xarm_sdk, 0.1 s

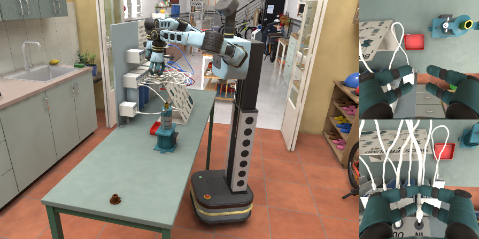R 517 -2 378, -1 -1 -100, 33 95 -1, 0, tips 19 -6 108, 19 7 108, -19 11 108, -19 -10 107. L 505 211 346, 5 -2 -100, 36 93 0, 22, tips 19 19 109, 19 -19 109, -19 -20 109, -19 20 109. Base. Camera 593 1660 722, -14 -91 -40, -99 14 3
right.set_servo_cartesian([517.3, -2.4, 378.3, -179.4, -0.2, 160.9])
right.set_gripper_position(0)
right.move_thumb(18.6, -6.4, 108.0)
right.move_index(18.6, 6.6, 107.6)
right.move_middle(-18.6, 10.9, 107.6)
right.move_ring(-18.6, -10.5, 107.3)
left.set_servo_cartesian([505.4, 211.0, 346.4, 180.0, 3.1, 158.6])
left.set_gripper_position(170)
left.move_thumb(18.5, 19.3, 109.2)
left.move_index(18.6, -19.2, 109.0)
left.move_middle(-18.6, -19.6, 109.2)
left.move_ring(-18.6, 19.7, 109.2)
base.move(0.0, 0.0, 0.0)

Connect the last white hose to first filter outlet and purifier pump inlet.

right.set_servo_cartesian([523.8, -4.2, 372.8, -179.7, 0.3, 160.9])
right.move_thumb(18.6, 6.5, 96.8)
right.move_index(18.6, -11.2, 90.4)
right.move_middle(-18.6, -7.2, 91.3)
right.move_ring(-18.6, 8.2, 90.7)
left.set_servo_cartesian([505.1, 211.3, 346.6, 179.9, 3.1, 158.7])
left.set_gripper_position(172)
left.move_thumb(18.5, 19.3, 109.3)
left.move_index(18.6, -20.0, 109.0)
left.move_middle(-18.6, -20.0, 109.0)
left.move_ring(-18.6, 20.3, 109.9)
